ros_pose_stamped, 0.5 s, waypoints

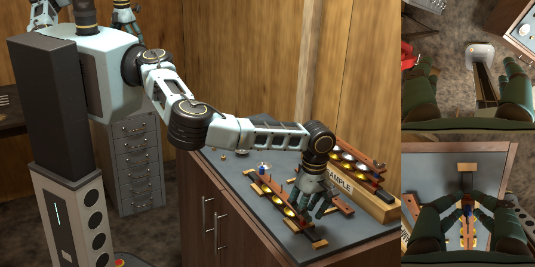R 122 -680 89, 0 0 -100, -86 50 0, 11, tips 19 -15 131, 19 12 131, -19 16 131, -19 -18 131. L 362 172 332, 0 0 -100, 0 -100 0, 112, tips 19 66 131, 19 -66 131, -19 -66 131, -19 66 131. Base. Camera -776 -1010 831, 70 53 -48, 59 -81 -2
right_pose: {position: {x: 0.1222, y: -0.6799, z: 0.0894}, orientation: {x: 0.499, y: -0.867, z: 0.001, w: 0.000}}
right_gripper: {position: 0.0107}
right_thumb: {thumb_x: 0.0186, thumb_y: -0.0149, thumb_z: 0.1308}
right_index: {index_x: 0.0186, index_y: 0.0119, index_z: 0.1309}
right_middle: {middle_x: -0.0186, middle_y: 0.0160, middle_z: 0.1309}
right_ring: {ring_x: -0.0186, ring_y: -0.0175, ring_z: 0.1310}
left_pose: {position: {x: 0.3619, y: 0.1716, z: 0.3324}, orientation: {x: -1.000, y: 0.000, z: 0.001, w: 0.001}}
left_gripper: {position: 0.1117}
left_thumb: {thumb_x: 0.0186, thumb_y: 0.0661, thumb_z: 0.1310}
left_index: {index_x: 0.0186, index_y: -0.0661, index_z: 0.1310}
left_middle: {middle_x: -0.0186, middle_y: -0.0661, middle_z: 0.1310}
left_ring: {ring_x: -0.0186, ring_y: 0.0661, ring_z: 0.1310}
base: {forward: 0.0000, left: 0.0000, turn_left: 0.000}

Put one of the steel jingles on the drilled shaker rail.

right_pose: {position: {x: 0.1225, y: -0.6798, z: 0.0900}, orientation: {x: 0.499, y: -0.867, z: 0.001, w: 0.001}}
right_gripper: {position: 0.0397}
right_thumb: {thumb_x: 0.0187, thumb_y: -0.0279, thumb_z: 0.1313}
right_index: {index_x: 0.0186, index_y: 0.0273, index_z: 0.1315}
right_middle: {middle_x: -0.0186, middle_y: 0.0281, middle_z: 0.1310}
right_ring: {ring_x: -0.0186, ring_y: -0.0284, ring_z: 0.1311}
left_pose: {position: {x: 0.3619, y: 0.1715, z: 0.3324}, orientation: {x: -1.000, y: 0.000, z: 0.001, w: 0.001}}
base: {forward: -0.0002, left: 0.0001, turn_left: 0.000}
